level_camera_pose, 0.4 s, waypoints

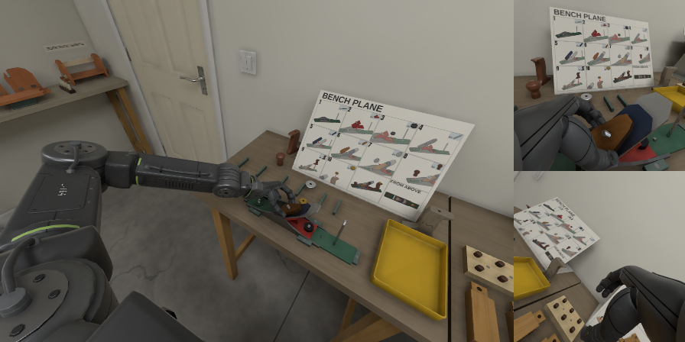R 529 333 66, 11 91 40, 25 -42 87, 52, tips 11 7 104, 18 72 105, 3 72 105, -8 31 50, -17 32 45. L 88 469 363, 59 71 -38, -55 0 -84, 39, tips 13 -11 105, 20 -61 105, 5 -65 105, -9 -36 47, -18 -35 43. Base. Camera 1374, 0 67 74, 100 0 0
R632583266511591540525458587052t500500500i500500500m500500500r500500500l500500500 L522617341559571462445500416039t500500500i500500500m500500500r500500500l500500500 B500500500

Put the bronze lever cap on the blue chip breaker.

R632583266512591540526458587052l501500500 L522617341558571461445500417041t500501500i500498500m500498500l501501501 B500499501
